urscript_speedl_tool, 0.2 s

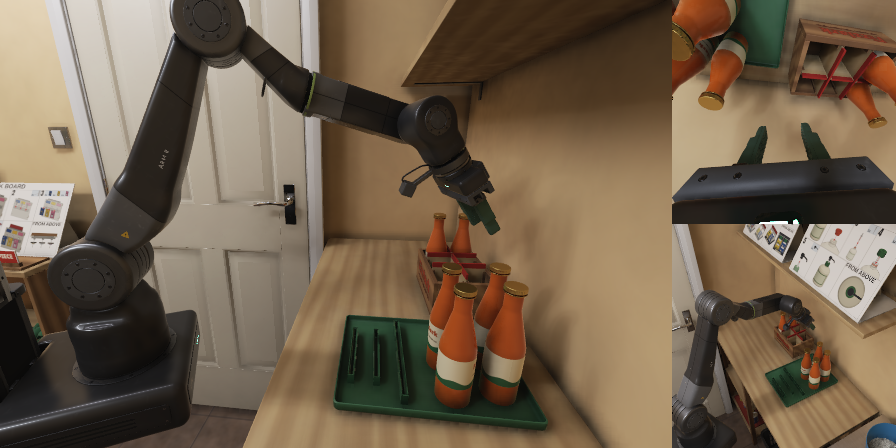R 281 171 559, 57 82 8, -13 0 99, 48. Base. Camera 414, 0 29 96, 100 1 0

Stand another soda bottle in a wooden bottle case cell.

speedl(in_tool([0.029, -0.229, -0.009, 0.20, -0.04, 0.26]), a=5)
rq_move(144)
set_base([0.000, 0.000, 0.00])
